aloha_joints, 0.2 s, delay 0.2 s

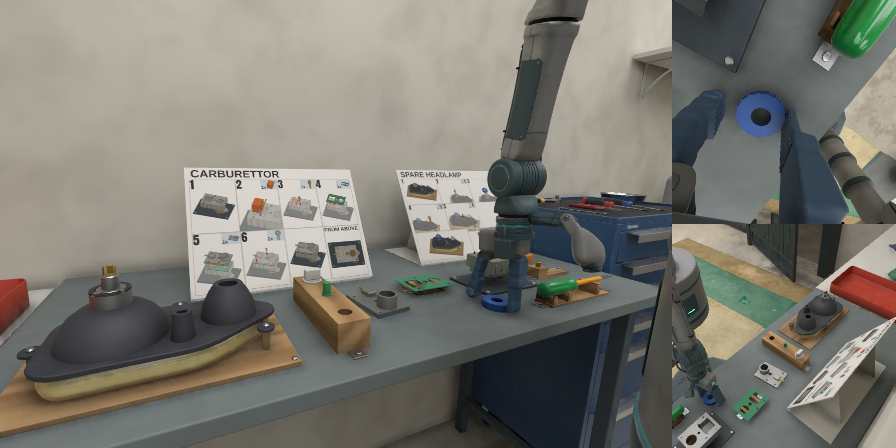R joints 14 60 109 -11 15 -114, 484 -135 16, -7 -2 -100, -94 -35 7, 68. Torso joints 351. Base. Camera -5 393 285, 93 -31 -18, -31 -95 2
[0.250, 1.048, 1.900, -0.190, 0.253, -1.989, 0.76, 0.351, 0.000, 0.000, 0.000]

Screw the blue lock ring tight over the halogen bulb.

[0.251, 1.048, 1.902, -0.189, 0.248, -1.990, 0.47, 0.351, 0.000, 0.000, 0.000]
